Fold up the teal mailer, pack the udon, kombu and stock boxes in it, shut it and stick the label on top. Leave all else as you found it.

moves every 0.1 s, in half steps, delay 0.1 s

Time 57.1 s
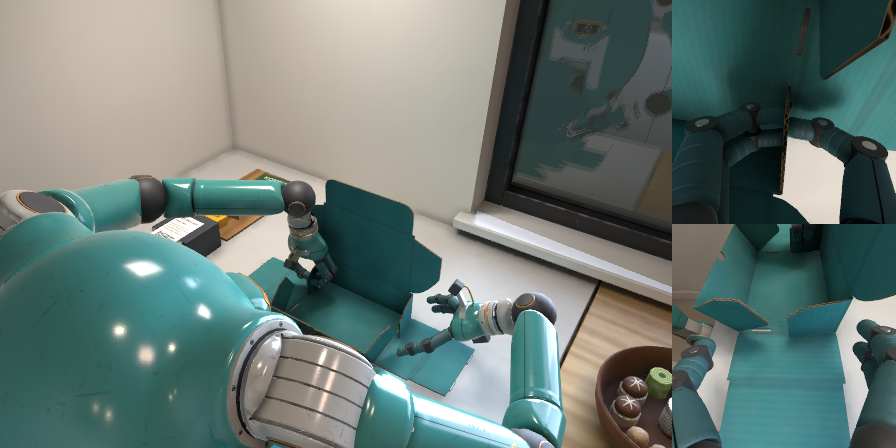C534 R543694448429555544552500585126t500416638i512582641m488583641e560661352 L490703492514599508413508549000t500510629i512495629m488495629e408641480

Rt500488491i500514490m500514490
Ri500505496m500507495
hold
Lt500488495i500512491
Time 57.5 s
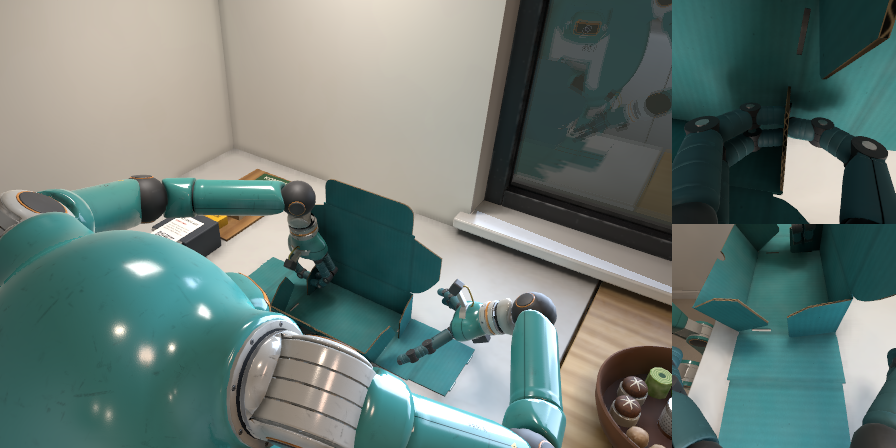C534 R543694448429555544552500585126t500399627i512602629m488602629e560661352 L490703492514599508413508549000t500510629i512495629m488495629e408641480

R500502502t500499499
R490508506
R476518510500502500500
R456530517500504500500
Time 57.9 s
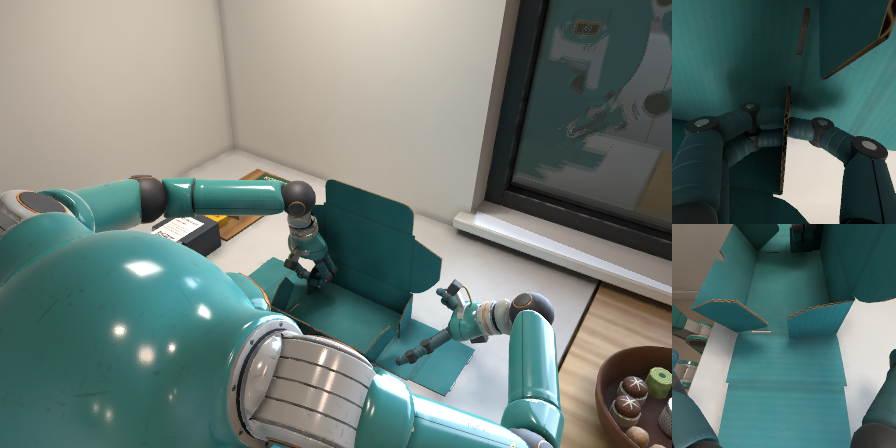C534 R541695449429555544552500585126t500398626i512603628m488603628e559661352 L490703492514599508413508549000t500510629i512495629m488495629e408641480

R444538523500506502500
R448536525500506502500t500503502i500497502m500497502
R460530524500504500500t500502502
R476518520t500503503i500497502m500497502
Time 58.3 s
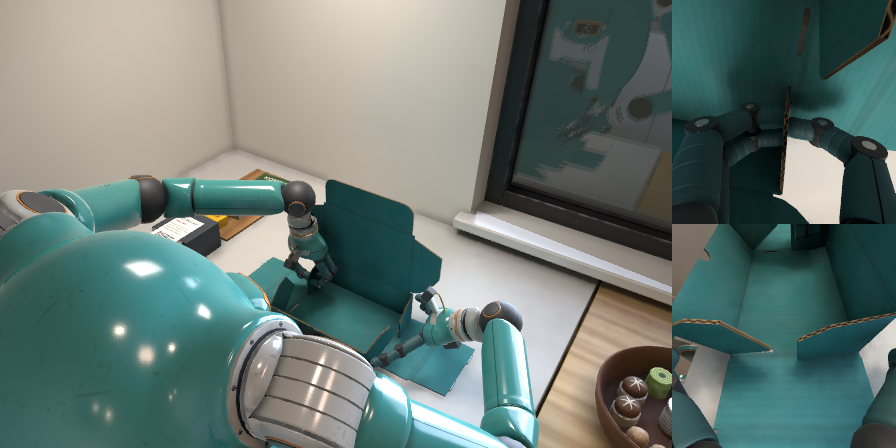C534 R531702453430555546555500583126t500399626i512601630m488601630e555666353 L490703492514599508413508549000t500510629i512495629m488495629e408641480

R488510514500502500500t500503503i500497502m500498502
R496504510t500501501i500500501m500500499
R500500506t500507504i500495503m500496503
R502498506t500513508i500489507m500491506
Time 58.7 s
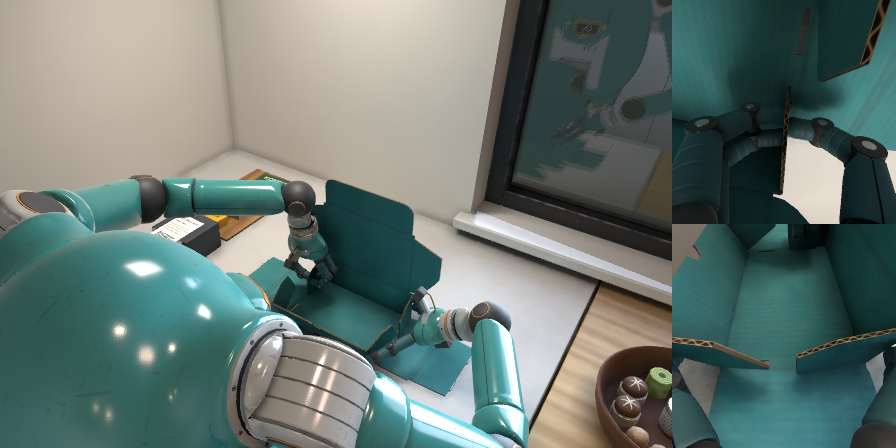C534 R528704456431555547556500583126t500401628i512599631m488599631e553668355 L490703492514599508413508549000t500510629i512495629m488495629e408641480

R502498506t500517510i500486509m500488508
R502498506m500490507
Rt500514508i500485507m500486506
R498500504t500514509i500482508m500485506
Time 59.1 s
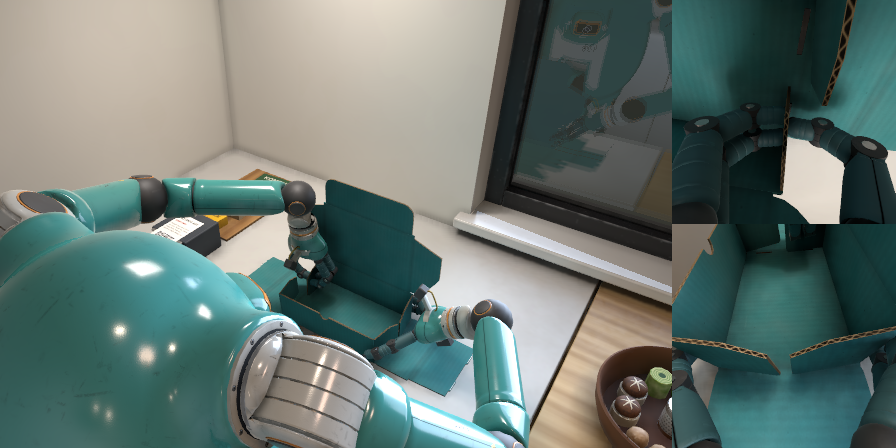C534 R529703456431555547557500582126t500414636i512591637m488587639e553667356 L490703492514599508413508549000t500510629i512495629m488495629e408641480

Rt500513507m500487505
Rt500513506m500488504
Rt500514506m500487505
hold
Rm500486505
Rt500513506m500486506
hold
Rt500512506i500491505m500484506 L500502502500500500500t500491496i500509494m500506498
Lt500497499i500503498m500502499
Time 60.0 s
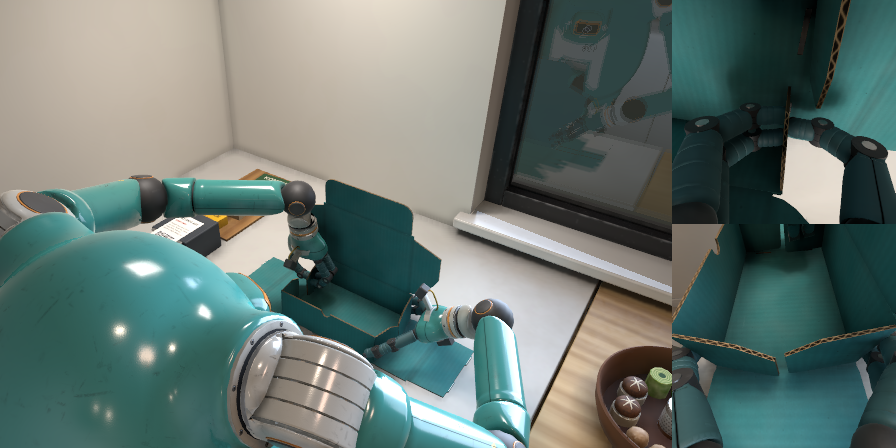C534 R529703456431555547557500582126t500415638i512583640m488581641e553667356 L490702492513599508413508549000t500510629i512495629m488495629e408641480

Rt500513506m500483506 Lt500501500i500499500m500499500
Lt500502500i500498500m500498500
Rm500482507 Lt500504500i500497500m500497500
Lt500504500i500496499m500496500
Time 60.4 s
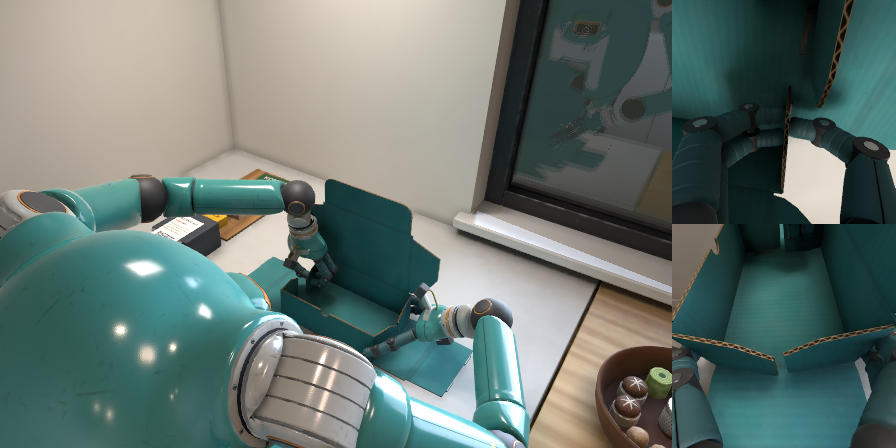C534 R529703457431555548557500582126t500414638i512583640m488580642e553667356 L489702493514599508413508549001t500512629i512494629m488494629e408641481

Lt500513501i500486501m500486501
Rt500513506m500481507 Lt500519501i500484501m500484501
Lt500513501i500486501m500485501
Rt500512506i500493503m500480507 Lt500504500
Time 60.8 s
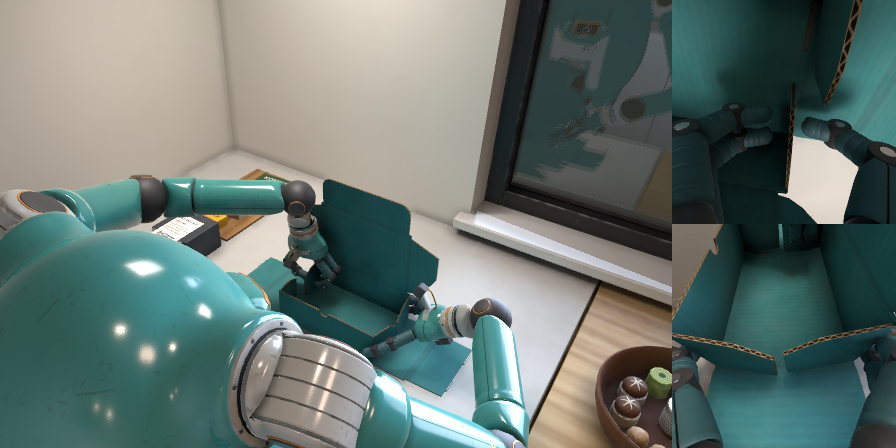C534 R529703457431555547557500582126t500414638i512582641m488580642e553667356 L490703493514599508413508549030t500528630i512480630m488480630e408641480

Li500496500
Lt500498500
L500500500t500499500
L498490498498500502500
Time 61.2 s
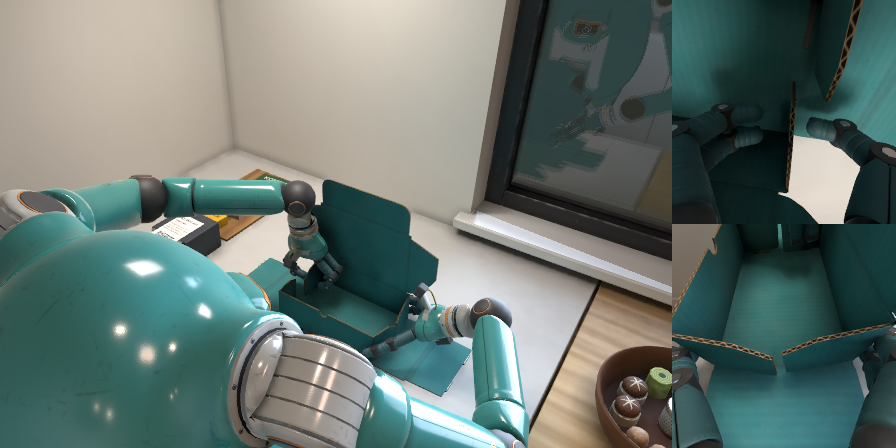C534 R529703457431555547556500583126t500413638i512581641m488579643e553667356 L490703493514599508413508549037t500528630i512474630m488474631e408641480

L494476498
L486448500496502502500
Rt500513506i500496502 L472430502494504504500
L448438503490510506500
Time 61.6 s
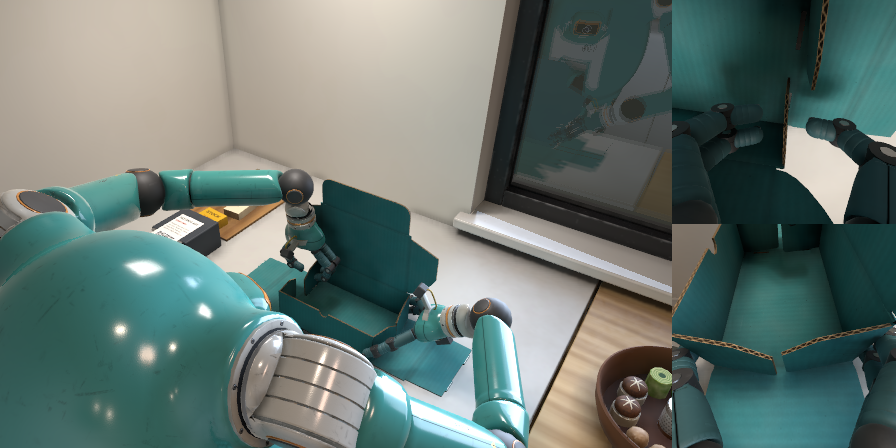C534 R529703457431555547556500583126t500413637i512581641m488579643e553667356 L487694493512599506414508550037t500528630i512474630m488474631e407639482

Rt500515507i500494503m500479507 L422464503486514508500
L404496515484512504500
L400520531484510500500
L409542543486506496500
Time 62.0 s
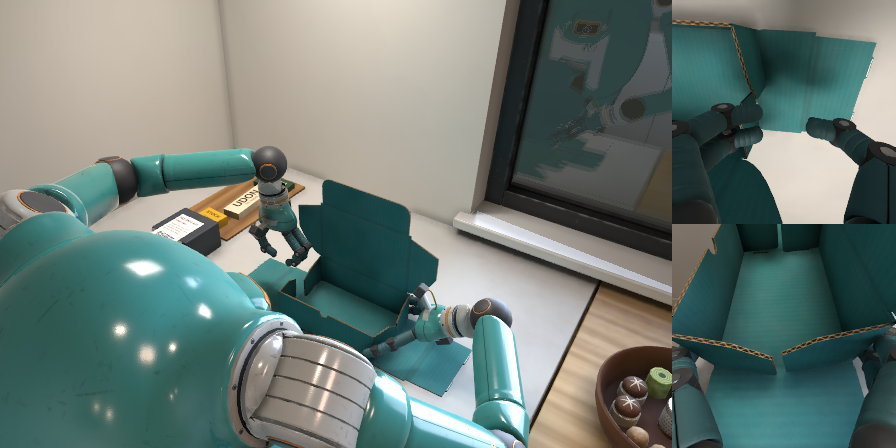C534 R529703457431555547556500583126t500412637i512581641m488578643e553667356 L470689495509600496418510556037t500528630i512474630m488474631e394634484

L423554547490502492500
L442566537
L464570524498500496500
L482562512
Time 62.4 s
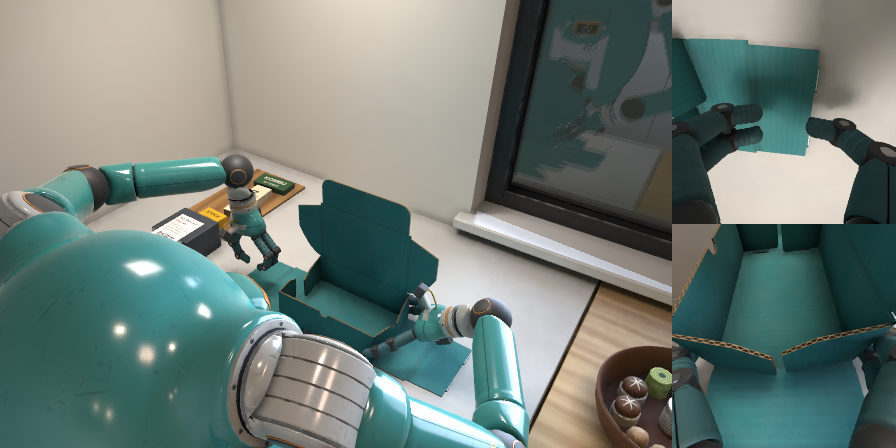C534 R529703457431555547557500583126t500412637i512581641m488578643e553667356 L455701503513599489420517557037t500528630i512474630m488474631e379637482

Ri500495502 L492548504
L498530500
L500516500
hold
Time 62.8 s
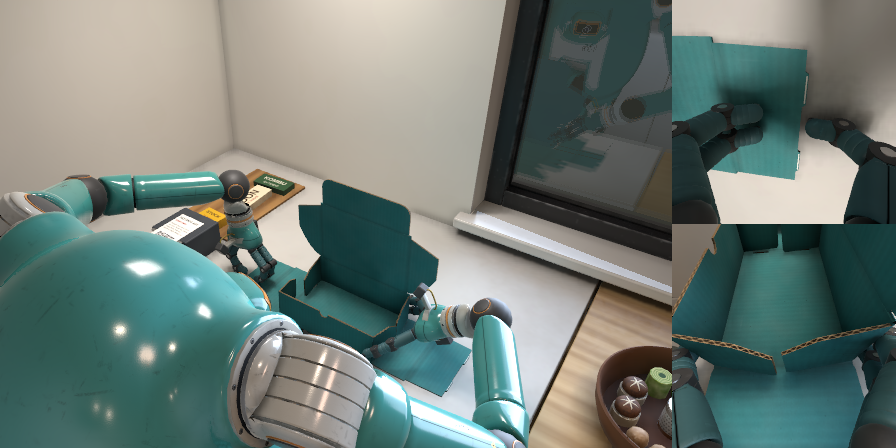C534 R529703457431555547556500583126t500413637i512580641m488578643e553667356 L453709504514598489420517557036t500527629i512474630m488474631e378641480

hold
Ri500497502m500478506
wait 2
L504506490498498500500t500502503
L508506482
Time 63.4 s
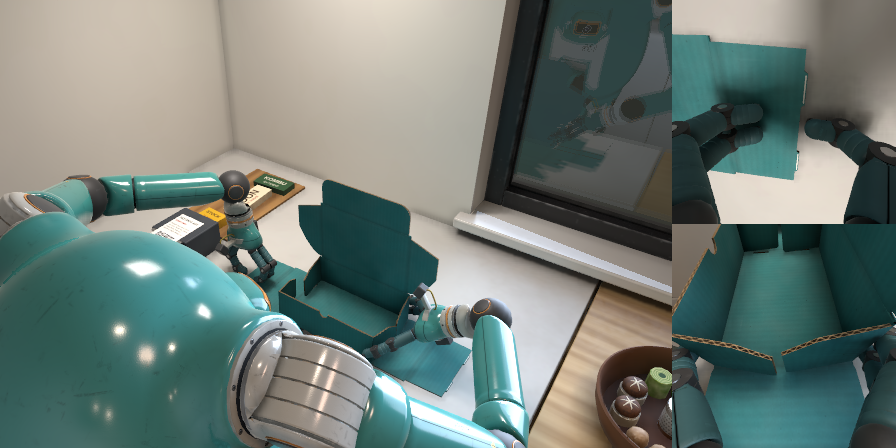C534 R529703457431555547556500583126t500412637i512582641m488578643e553667356 L453709504513599490419517557036t500527628i512474630m488474631e379641480

L514506478
L518506480
L516502484498500498500t500500503
L512498488t500498502
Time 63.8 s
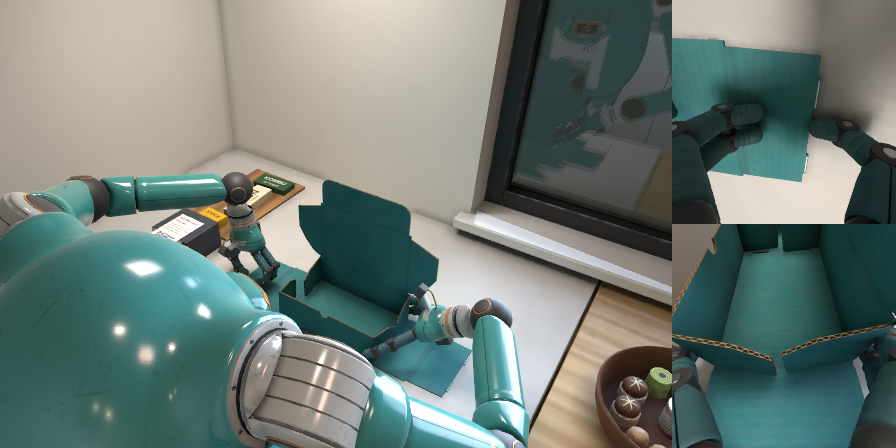C534 R529703457431555547556500583126t500412637i512582641m488578643e553667356 L455709502513599490419516556040t500531630i512474630m488474631e379642480

L510490490t500496501
L510480492t500494500
L512468492t500492499
L518458490t500490497
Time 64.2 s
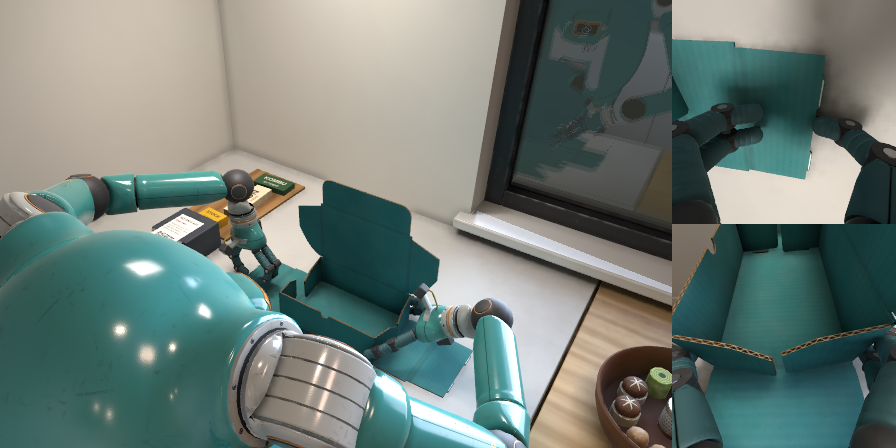C534 R529703456431555547556500583126t500412637i512582641m488578643e553667356 L456706501513599490419516556043t500534633i512474630m488474631e379641480

L526454484t500489496e512478510
L536456478498500498500t500488495
L544462469494500494500t500488495
L550472465492502488500t500488496
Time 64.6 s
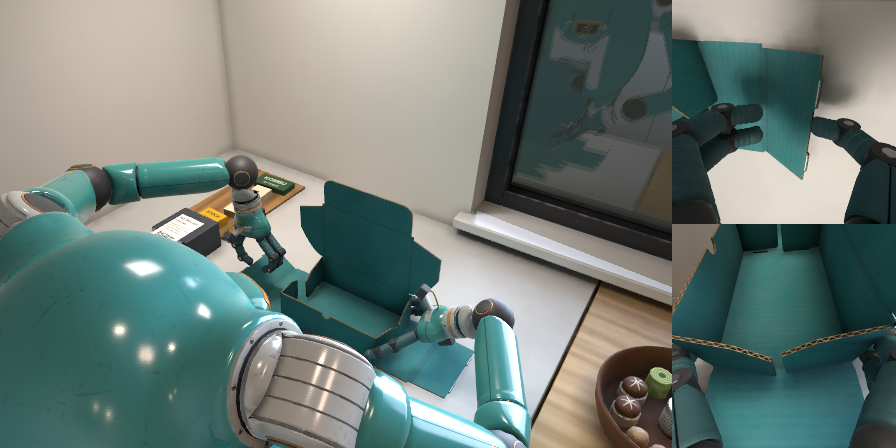C534 R530703456431555547556500583126t500412637i512582641m488578643e553667356 L460696498513599490418517555040t500531630i512474630m488474631e381637482

L548488465488502484500t500490498
L542500472486500482500
L530508478486500482500t500500502
L514510488490500486500t500506504i500497501m500497500
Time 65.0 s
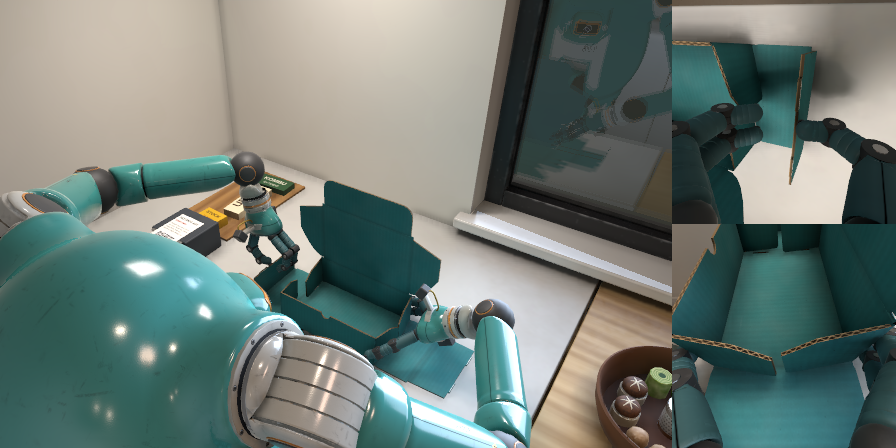C534 R530703456431555547556500583126t500412637i512582641m488578643e553667356 L469692492524595482421530554028t500519625i512474630m488474631e384638482

L472502518498500498500t500509505
L435490547506500508500t500509504i500497500
L427504547506500508500t500511504i500496500m500496500
L442530533t500506501i500498500m500499500
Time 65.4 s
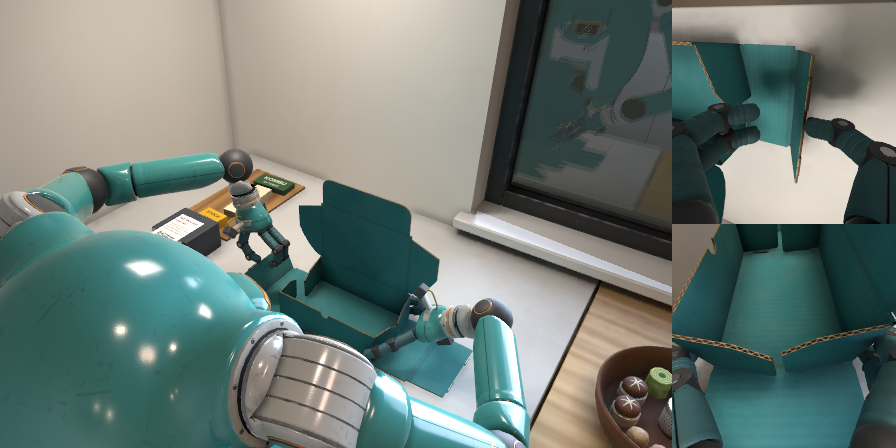C534 R529703457431555547556500583126t500412637i512582641m488578643e553667356 L461692497524595482421530554040t500528630i512471631m488471631e379638481

L466548516496500496500t500506502i500495503m500495503
L486552502492500490500i500494505m500495505
L504540490490500486500t500504504i500494506m500494506
L518520480488500482500
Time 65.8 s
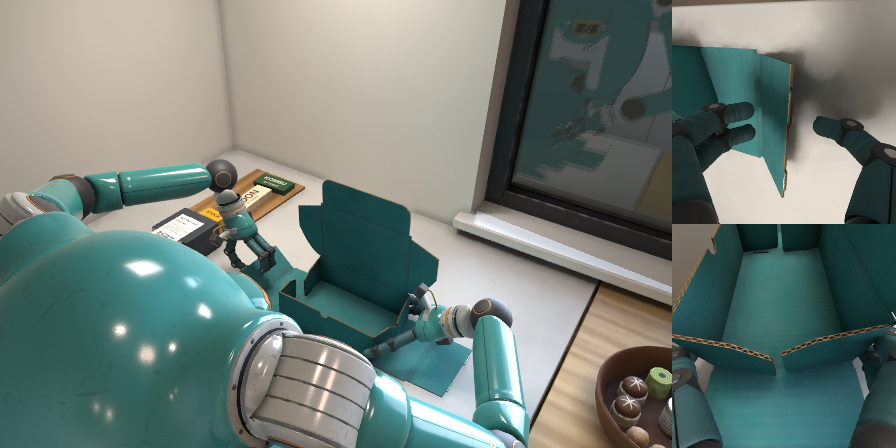C534 R529703457431555547556500583126t500412637i512582641m488578643e553667356 L455701500527594480422534553052t500535633i512466634m488466634e373640479

L534504470488500476500t500504506i500496506m500496506
L544494461490500470500t500503503i500498503m500498503
L540484460492500468500t500505507i500497506m500497506
L532476468492502466500t500502503i500498503m500498503
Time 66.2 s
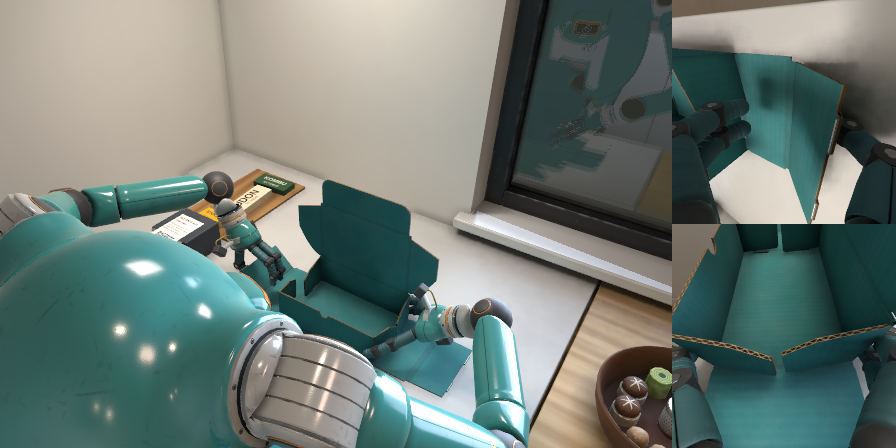C534 R529703457431555547556500583126t500412637i512582641m488578643e553667356 L463702493545585472431553550062t500540639i512460640m488460640e371646475

L518462480488502468500t500505505i500495505m500495505e476510486
L510448486484502470500t500499502i500498503m500498503
L512442484486502470500t500503503i500494503m500494503
L516444482490504470500t500501502i500496501m500496501
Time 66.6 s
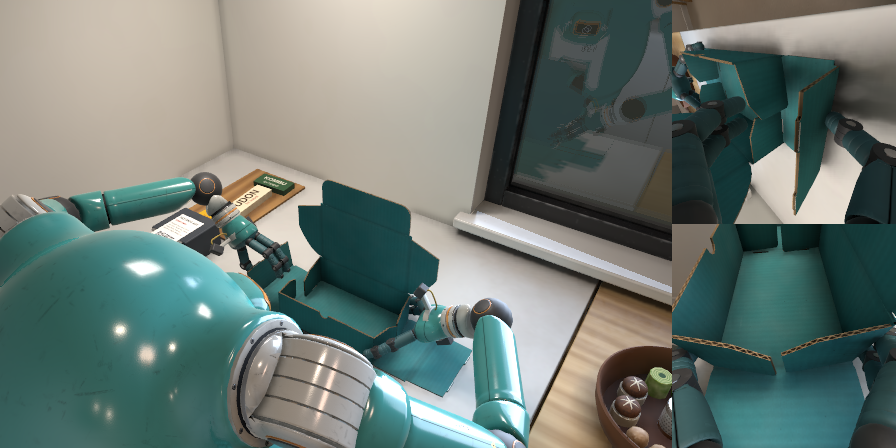C534 R529703457431555547556500583126t500412637i512582641m488578643e553667356 L466692489562569464446571545077t500549644i512455646m488455646e366649472

L522446482490504472500
L528452480486504474500
L532462478484504476500t500493501
Rt500517509i500495503m500480507 L534474474484504478500t500492501
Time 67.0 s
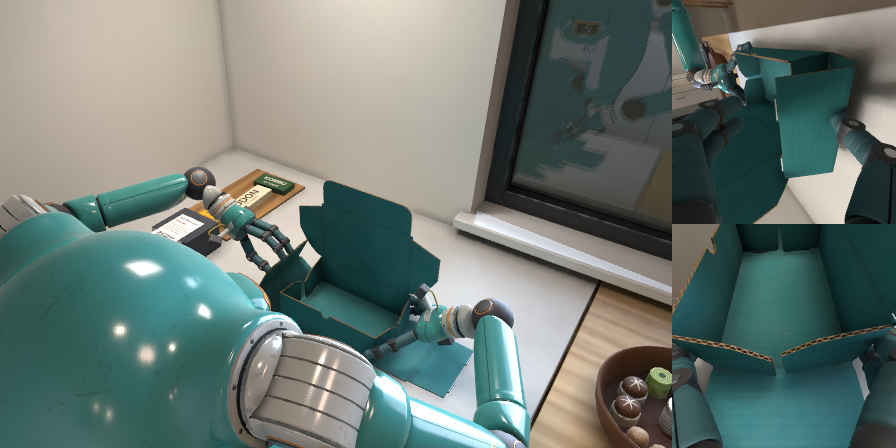C534 R529703456431555547556500583126t500412637i512582641m488578643e553667356 L470680485573554458462583540085t500554645i512452647m488452647e364651470

Rt500513507i500497502m500487505 L538486472486504480500t500494501
Rt500511506i500498501m500492504 L536494472486504482500t500500501
Rt500516508i500494503m500485506 L518508486488504484500t500499500i500504500m500504500
Rt500518509i500492504m500482507 L500526498490502486500t500493499i500508500m500508500
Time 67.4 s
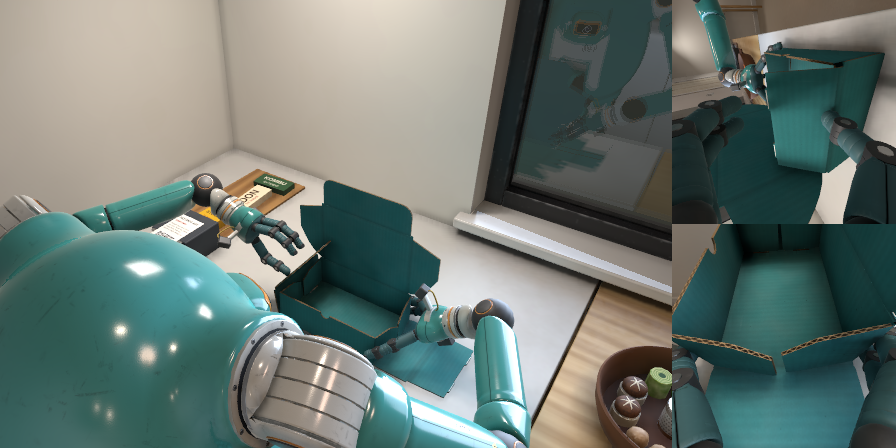C534 R529703456431555547556500583126t500412637i512583641m488579643e553667356 L477676480578540452474591533077t500546646i512452646m488452646e368657468

L496540500490502488500t500486498i500514499m500514499
Rt500516508i500494503 L500546496492502492500t500486497i500517498m500517498
Rt500514507i500496502m500483505 L506538490494504494500t500489498i500515497m500515497
Rt500513507m500486505 L514526486494504496500t500499499i500508496m500508496
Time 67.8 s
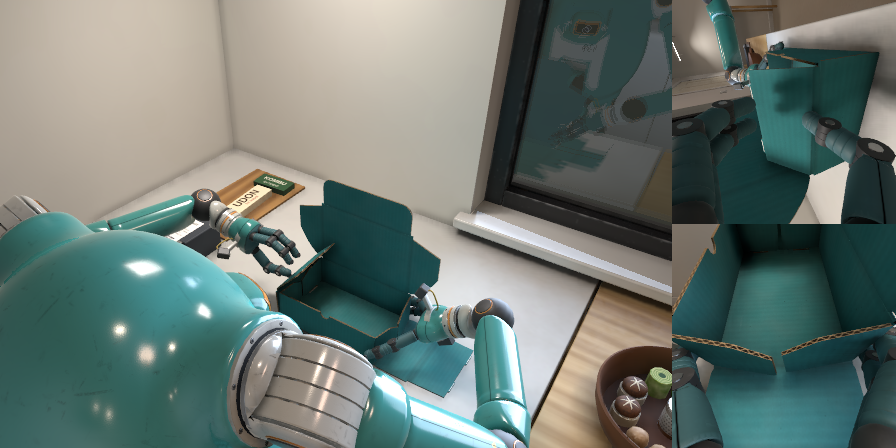C534 R529703456431555547556500583126t500412638i512582641m488579643e553667356 L476682482581531450481594528038t500523641i512468645m488468645e370662465

Rt500512506i500497502m500488504 L514518490t500506501i500502497m500502497
L514514488t500510502i500498498m500498498
Rt500512506m500489504 L512516488t500507502i500500498m500500498
L512518488t500510502i500500498m500500498
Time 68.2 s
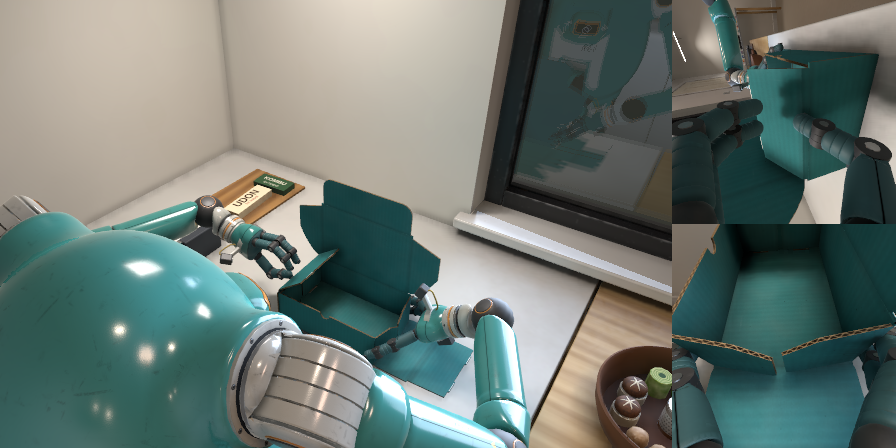C534 R529703456431555547556500583126t500412637i512584641m488579643e553667356 L477685481581529449483595527028t500517637i512472641m488472641e372664464

Rt500513507i500495502m500487505 L512520490500500502500t500507502i500503498m500503498e506502500
Rt500514507m500486505 L512518490t500510503i500501498m500501498
Rm500485505 L510518490502502504500t500509504i500503498m500503498
L508518492502502506500t500511505i500501498m500501498
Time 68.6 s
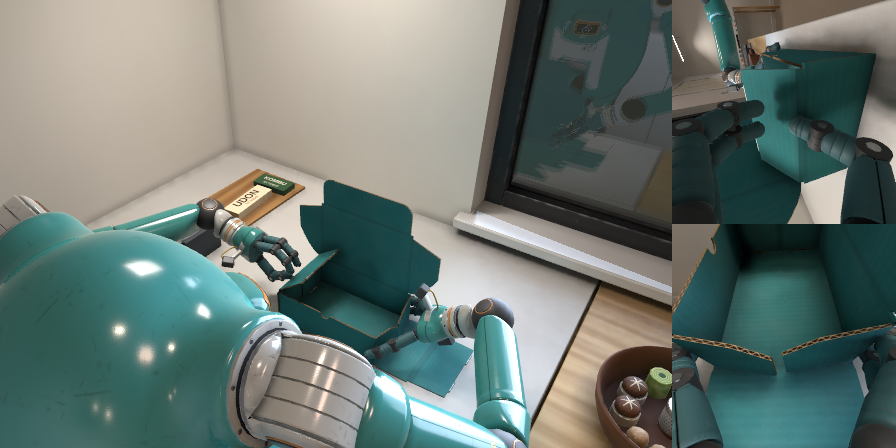C534 R529703456431555547556500583126t500412637i512583641m488579643e553667356 L478686481581530450482595527022t500513633i512474639m488474639e373664464

Rt500515508i500495503m500483506 L506518492504500508500t500511505i500501498m500501498
Rt500516508i500494503m500481507 L506516494504500508500t500510504i500507493m500507493
Rt500517508 L504516494508498512500t500517501i500499493m500499493
Rt500515507m500482506 L506514494512498518500t500516499
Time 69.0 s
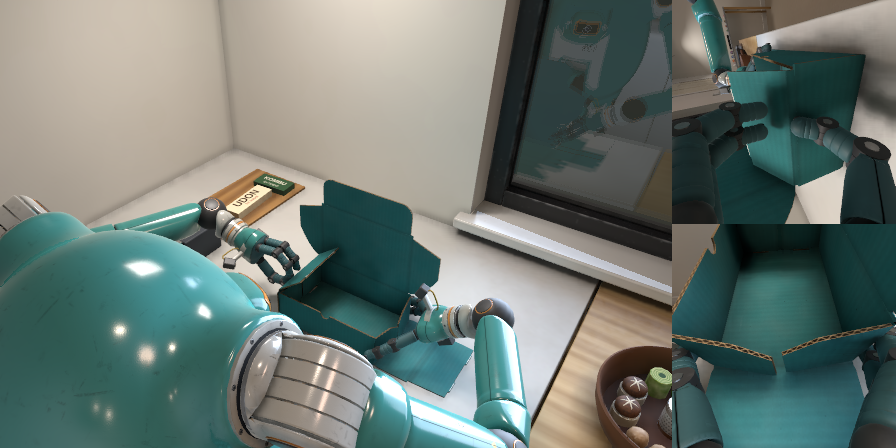C534 R530703456431555547556500583126t500412637i512583641m488579643e553667356 L479689481579536451477592531020t500516630i512479634m488479634e372663464

Rt500514507i500495502m500484506 L508514494518498522500t500514497
Rt500513507i500496502m500485505 L508514496526496526500t500506498m500498500
L506516494528494526500t500498500
L506516496528494526500t500500501i500499501m500504500
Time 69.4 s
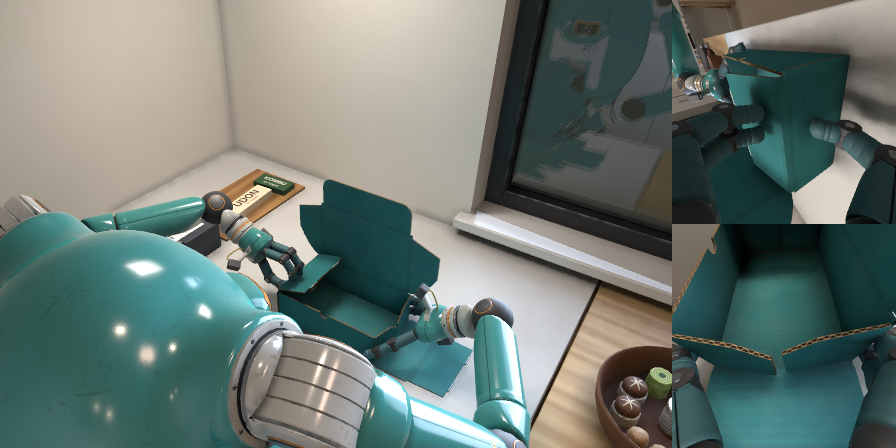C534 R529703456431555547556500583126t500412637i512582641m488579643e553667356 L480691479574553459463583541039t500532629i512475630m488475630e371659468

Rt500513507m500487505 L504520498528492526500t500499501m500505500
Rt500512506m500488504 L504522498530492526500t500492500i500499501m500505500
Ri500497502m500489504 L502524498530492526500t500493500m500505500
Rt500511506m500490504 L500526500528490526500t500494500m500500501
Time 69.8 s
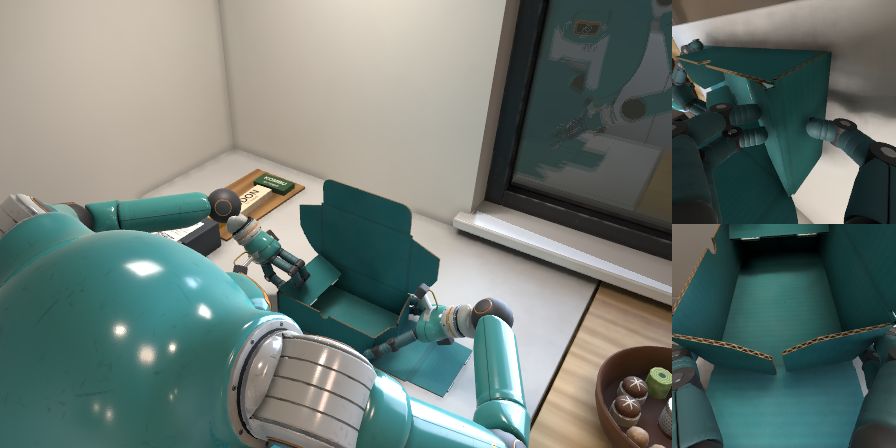C534 R529703456431555547556500583126t500412637i512582641m488579643e553667356 L481695479564573476447565555036t500529630i512473630m488478631e372652472

Rt500512506 L500526502526490526500t500500499i500502499m500503499
Ri500495502m500488504 L500524502528490526500t500500499i500503499m500504498
L500522504528490524500t500499499i500504499
Rt500511506i500496502m500489504 L498520504528488524500t500497499m500504499
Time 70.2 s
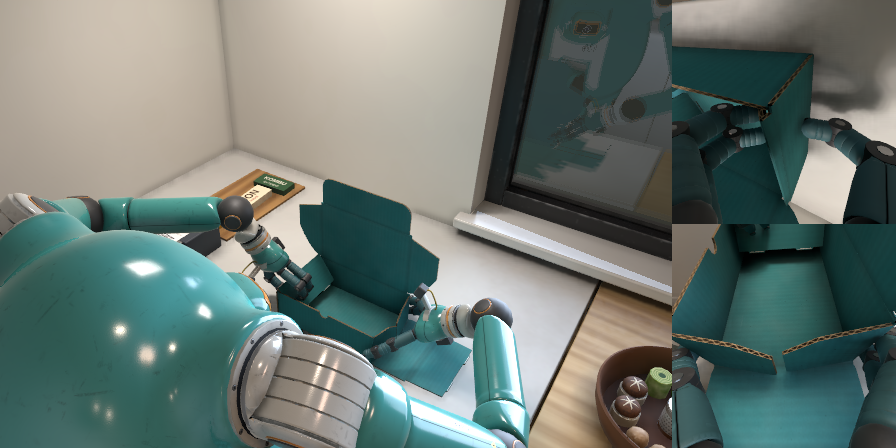C534 R529703457431555547556500583126t500412638i512583641m488579643e553667356 L481701479549587500432538562030t500524629i512474630m488479630e377650475

Rt500514507i500495503m500485506 L498518506524488520500t500497499i500503499m500504499
Rt500515507i500494503m500483506 L498510504514494512500t500497499i500503499m500505499
Rt500514507i500494503m500484506 Lt500497499i500504499
Rt500512506i500495502m500486505 Lt500497500i500504500m500506499
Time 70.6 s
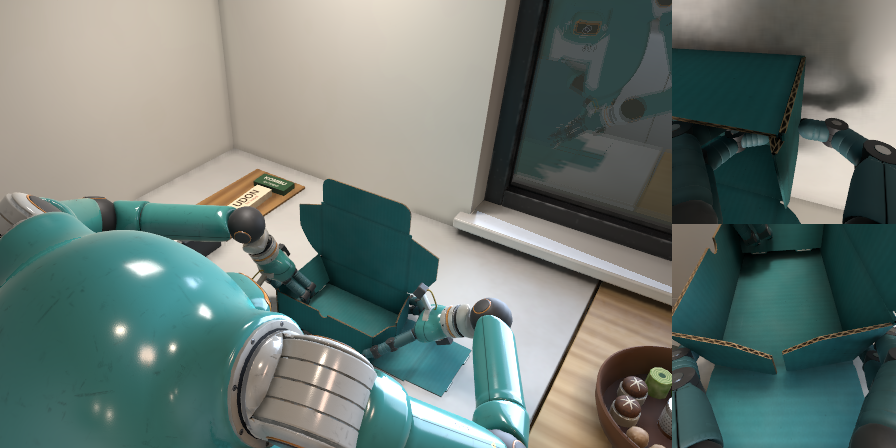C534 R529703457431555547556500583126t500412638i512583641m488579643e553667356 L480703480538591515425521562025t500521627i512477629m488481630e383651476

R500500500500500500500 L500500500500500500500t500496499i500505499m500506498
Lt500496499i500505499m500507498
Lt500494498i500506499m500508498
Li500506498m500508497
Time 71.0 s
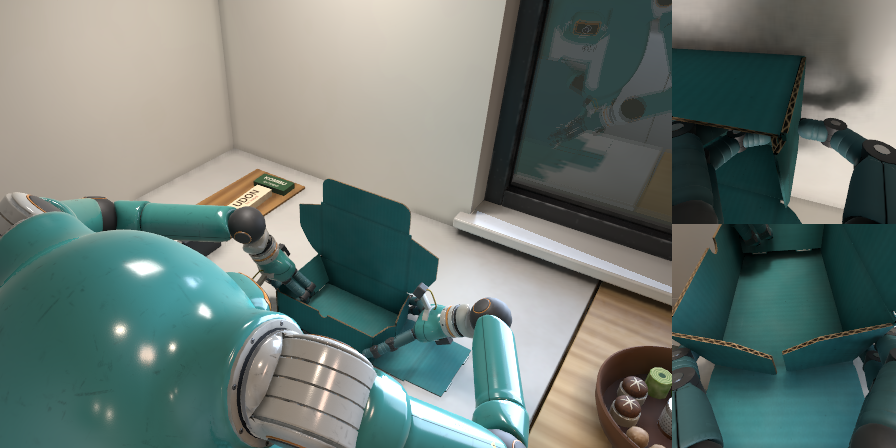C534 R529703457431555547556500583126t500412638i512582641m488579643e553667356 L480703480538591515424521562023t500520628i512479630m488482630e384651476

Lt500493497i500507498m500509497
Lt500492496m500509496
Lt500491496i500507497m500509496
Lt500490496i500507497m500510496
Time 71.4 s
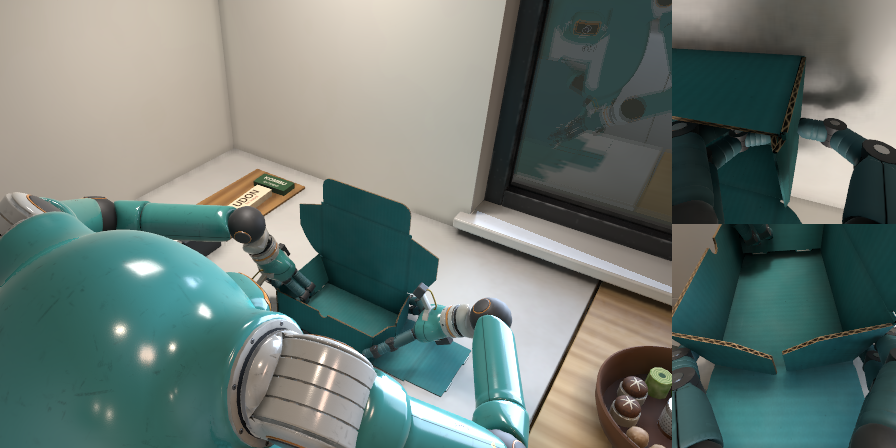C534 R529703457431555547556500583126t500412638i512582641m488579643e553667356 L480703480538591515424521562021t500520628i512480630m488483631e384651476

L500502500i500508497
L500504502502500502500t500489495m500511495
L500510504512494506500
L500514508516492510500t500489495i500509496m500512494
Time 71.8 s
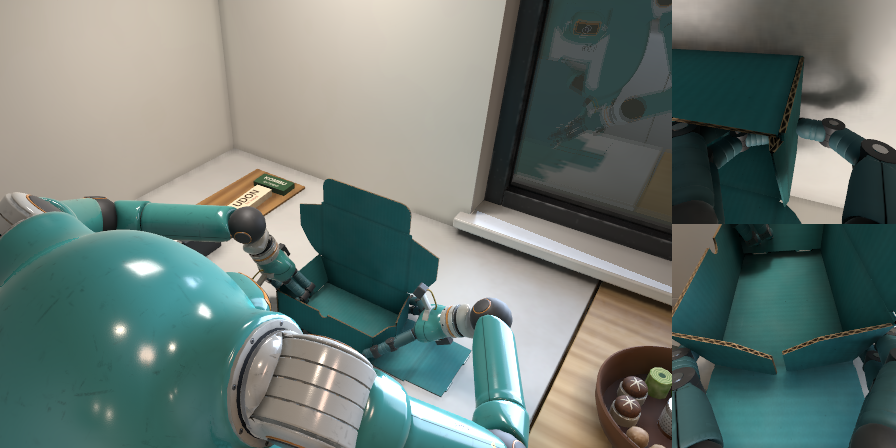C534 R529703457431555547556500583126t500412638i512582641m488579643e553667356 L480703480537591516424520562019t500519628i512481630m488484631e384651476

L500512506510494508500
L498510504504498504500t500489495i500509497m500512494
hold
hold
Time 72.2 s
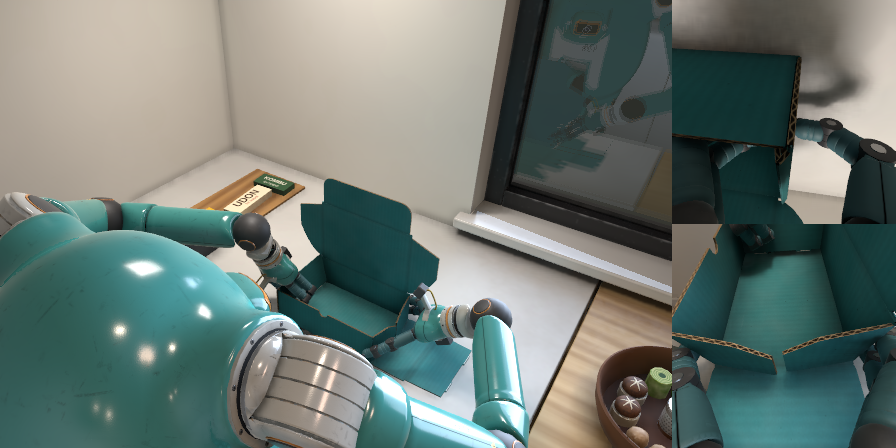C534 R529703457431555547556500583126t500413638i512583641m488579643e553667356 L480704481533591524421512561016t500517627i512483629m488485630e387652476

hold
Rt500511506i500496502m500487505
Rt500505503i500498501m500494503
Rt500499500i500501500m500501500
Rt500498499i500502499m500501499
Rt500497498i500503498m500502498
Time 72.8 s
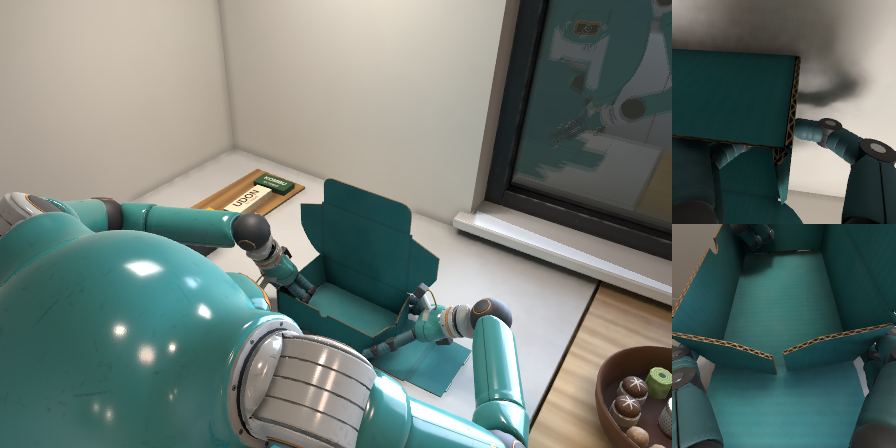C534 R529703457431555547556500583126t500411638i512584640m488581642e553667356 L480704481532591525421512561014t500516627i512483629m488485630e387652476

Rt500497497i500503497m500503497 L500508502m500512494
R500500502t500492492i500511493m500514491
Rt500492492i500511493m500515490
Rt500494495i500509495m500512493
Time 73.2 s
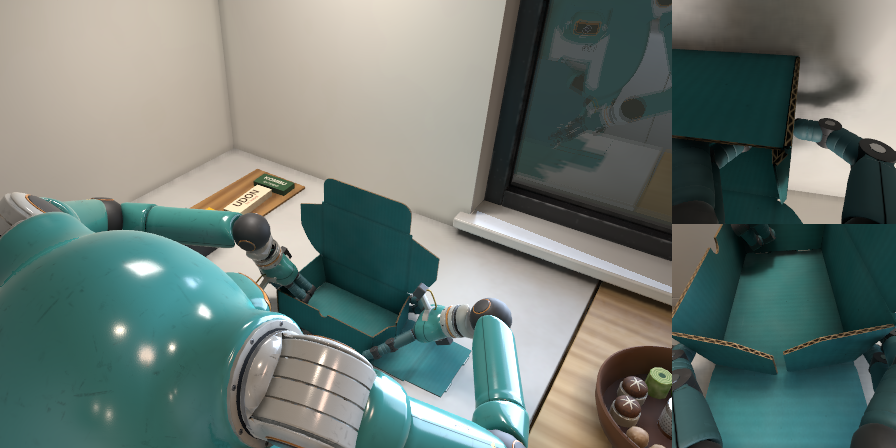C534 R529703457431555547556500583126t500407634i512589637m488586638e553667356 L480704481532591525421511561014t500516627i512484629m488486630e387652476

hold
Ri500502499
R502500500
R504498498
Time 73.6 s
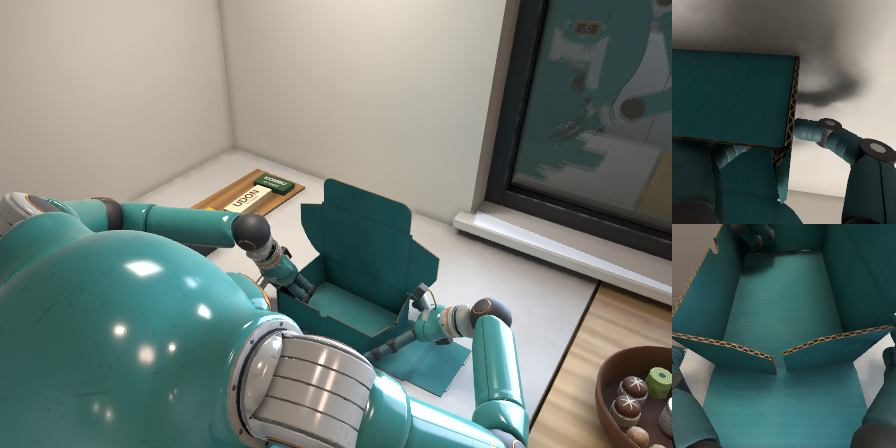C534 R529703457431555547556500583126t500401629i512598631m488598631e553667356 L480704481532591525421511561014t500516627i512484629m488486630e387652476

R510494494
R516488488
R522480478
R530474470
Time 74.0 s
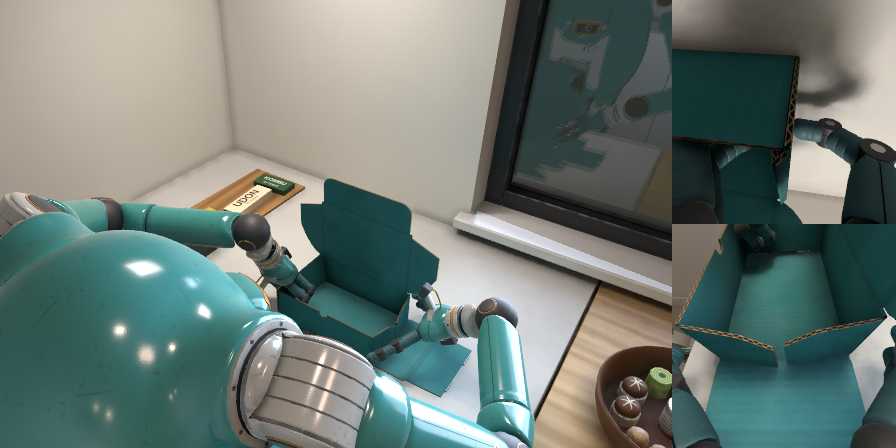C534 R531701455431555547556500583126t500401629i512598631m488598631e554666355 L480704481532591525421511561014t500516627i512484629m488486630e387652476

R528476472
R522480480
R512490490
hold
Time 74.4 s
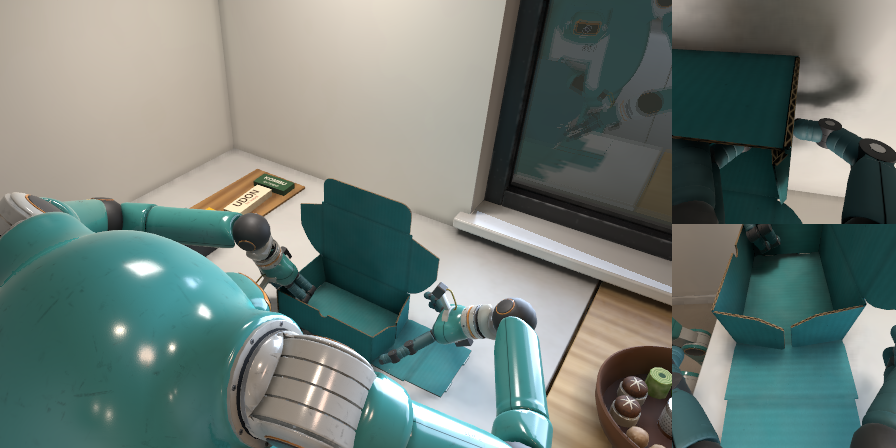C534 R536696449431555547556500583126t500401629i512598631m488598631e557664350 L480704481532591525421511561013t500516627i512484629m488486630e387652476

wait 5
Rt500501500
Rt500505504i500496503m500496503
Rt500512510i500487509m500487509 Lm500513493
Rt500519514i500480513m500480513
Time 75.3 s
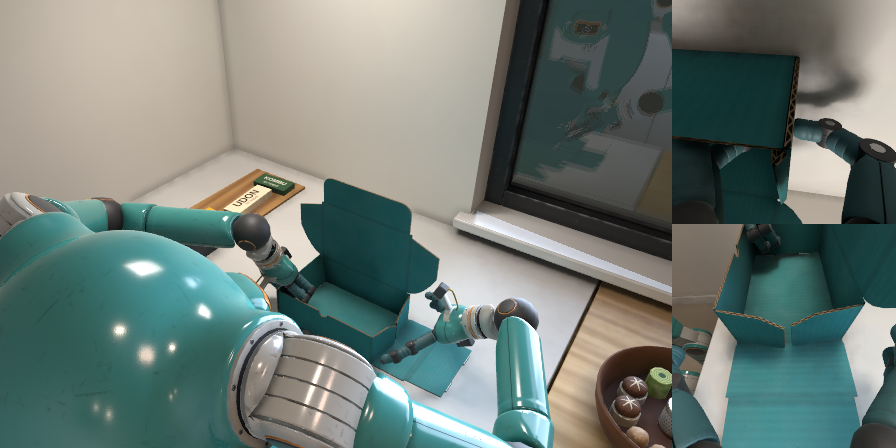C534 R536696449431555547556500583126t500402629i512598631m488598631e557664350 L480704481532591525421511561013t500516627i512484629m488486630e387652476

Rt500519513i500480512m500480512
hold
hold
hold
